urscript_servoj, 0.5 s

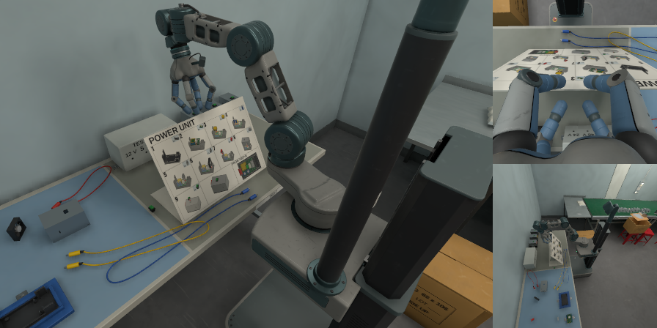R joints 13 -26 25 72 18 106 -50, 543 33 289, -38 0 -92, 66 70 -27, 46, tips 0 -33 157, 32 0 157, 0 32 157, -32 0 157. Torso joints 590. Base. Camera -137 555 735, 51 -59 -63, -73 -68 5
servoj([0.2334, -0.4537, 0.4284, 1.2499, 0.3157, 1.8584, -0.8770])
rq_move(182)
set_thumb([0.000, -0.033, 0.157])
set_index([0.032, 0.000, 0.157])
set_middle([0.000, 0.032, 0.157])
set_ring([-0.032, 0.000, 0.157])
set_torso([0.590])
set_base([0.000, 0.000, 0.0000])

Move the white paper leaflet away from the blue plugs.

servoj([0.1913, -0.4465, 0.4424, 1.3881, 0.5518, 1.7804, -1.0890])
set_index([0.032, 0.000, 0.158])
set_middle([0.000, 0.032, 0.158])
set_ring([-0.032, 0.000, 0.158])
set_base([0.000, 0.000, -0.0004])
